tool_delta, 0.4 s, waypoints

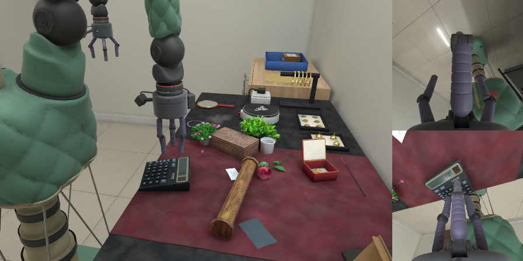R -61 351 664, 1 100 1, 3 1 -100, 36. L -392 243 1270, 0 100 0, 98 0 -21, 102. Camera 477, 0 42 91, 100 0 0

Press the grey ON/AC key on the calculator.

R474535544500499502500 L500500501
